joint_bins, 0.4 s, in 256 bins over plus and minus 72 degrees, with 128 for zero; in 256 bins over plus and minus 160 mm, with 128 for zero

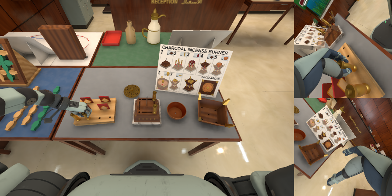R joints 165 1 -89 105 -77 -36 -21, 305 -471 419, 0 0 -100, 100 0 0, 81, tips 13 -11 103, 20 89 104, 5 90 105, -9 34 55. L joints 138 62 7 102 19 -38 -127, 407 340 79, 1 1 -100, -17 98 0, 14, tips 13 -23 104, 20 -49 105, 5 -50 105, -8 -34 49. Torso joints 695. Base. Head 0 55. Camera 125 1 657, 57 0 -82, 0 -100 0

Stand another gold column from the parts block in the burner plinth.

128 128 128 128 128 128 128 255 128 128 128 128 128 128 128 128 128 128 128 128 122 118 143 136 124 137 146 0 127 126 127 128 128 128 128 128 128 128 127 127 128 128 128 128 128 128
